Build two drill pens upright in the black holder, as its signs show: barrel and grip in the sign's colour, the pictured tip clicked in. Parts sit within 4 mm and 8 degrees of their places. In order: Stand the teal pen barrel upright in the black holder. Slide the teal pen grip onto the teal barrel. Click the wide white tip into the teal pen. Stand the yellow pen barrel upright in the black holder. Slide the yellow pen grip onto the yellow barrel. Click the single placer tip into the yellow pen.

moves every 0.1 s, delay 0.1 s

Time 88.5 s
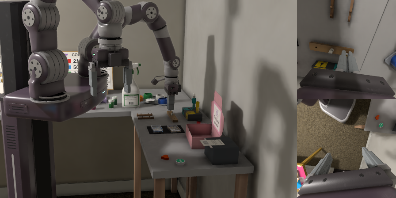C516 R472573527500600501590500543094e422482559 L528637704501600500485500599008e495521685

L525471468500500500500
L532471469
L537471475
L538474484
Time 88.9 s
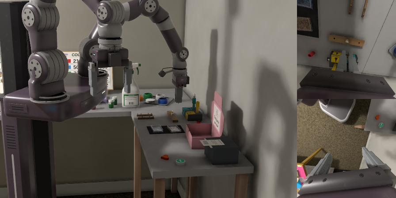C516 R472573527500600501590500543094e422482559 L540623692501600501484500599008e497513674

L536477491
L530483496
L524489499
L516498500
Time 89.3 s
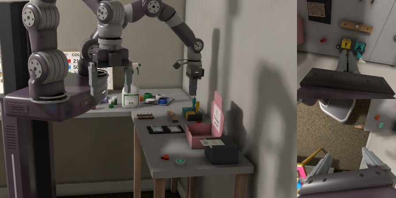C516 R472573527500600501590500543094e422482559 L553615688500600500484500599008e501515672

L509505500
L504507500
L501505500
hold
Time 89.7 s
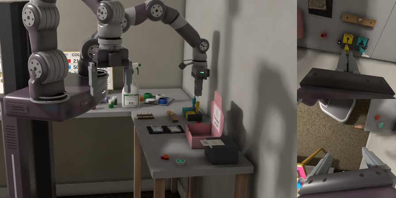C516 R472573527500600501590500543094e422482559 L558616689500600500484500599008e504519672

hold
hold
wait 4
L499503500
L498508500499500499500
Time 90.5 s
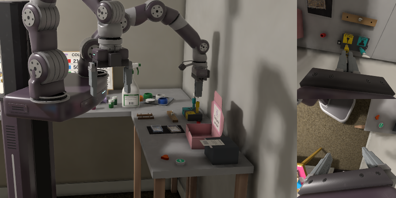C516 R472573527500600501590500543094e422482559 L558617689501600500484500599008e504519672

L498510500
L499509500
L499508500
L499508500
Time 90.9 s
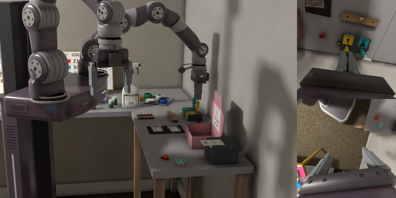C516 R472573527500600501590500543094e422482559 L558621689501600499484501599008e505521673

L497511499
L497515499
L497517499
L496519499
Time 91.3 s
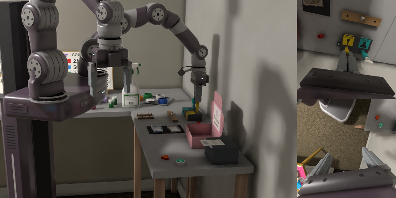C516 R472573527500600501590499543094e422481559 L558623689502600499484501599008e505523673

hold
hold
L497515500
L498510500
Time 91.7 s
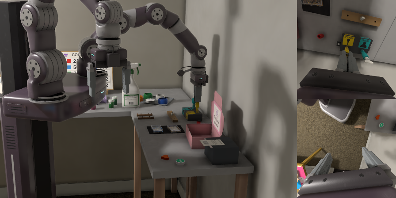C516 R471573526500600501590499543094e422482559 L558623688503600500484501599008e505523673

L499505500
L499501500
L499500500
hold
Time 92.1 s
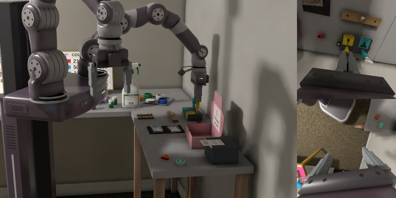C516 R472573527500600501590500543094e422482559 L558623689502600499484501599008e505523673

hold
L498500500500500500540
L498500500500500500540
L499500500500500500533
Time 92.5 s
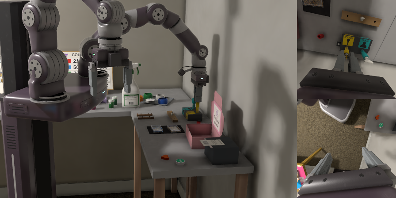C516 R472573527500600501590500543094e422482559 L558623689502600499484501599032e505523673

hold
L499498500
L499494500
L499488500
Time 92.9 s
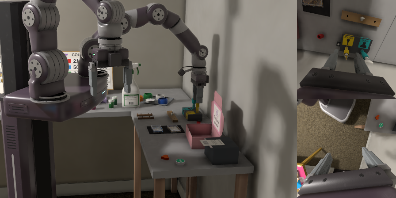C516 R472573527500600501590500543094e422482559 L558623689501600499484501599050e505523673

L497481499
L493474498
L483471495
L472471492
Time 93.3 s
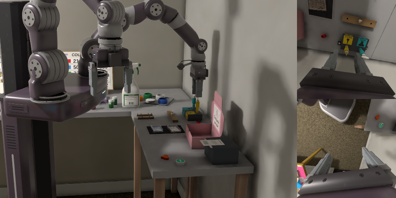C516 R472573527500600501590500543094e422482559 L556615688502600499484501599050e502518672

L467474491
L468478491
L473484492
L479488494
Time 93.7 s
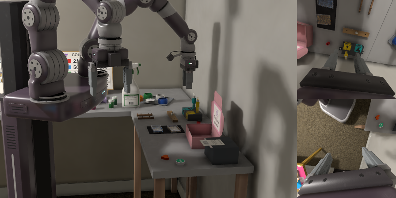C516 R472573527500600501590500543094e422482559 L543605684502600499484501599050e492505669

L484491496
L487493497
L491496497
L494497498
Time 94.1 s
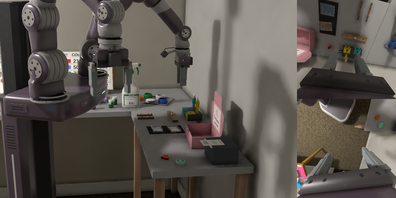C516 R472573527500600501590500543094e422482559 L537601683502600499484501599050e486500667

hold
L499498500501500500500
hold
hold
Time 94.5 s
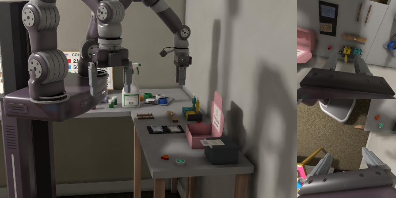C516 R472573527500600501590500543094e422482559 L537601682502600500484500599050e485499667

hold
hold
hold
hold
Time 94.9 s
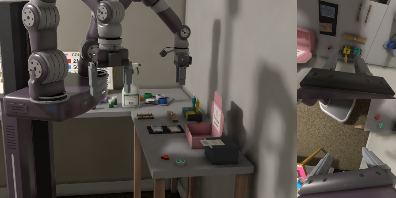C516 R472573527500600501590500543094e422482559 L537601682502600500484500599050e485499667

hold
hold
hold
hold
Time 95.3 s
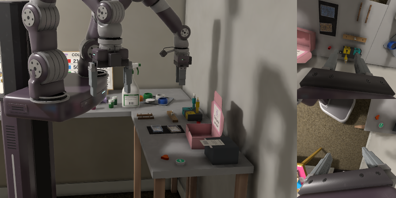C516 R472573527500600501590500543094e422482559 L537601682502600500484500599050e485499667

done
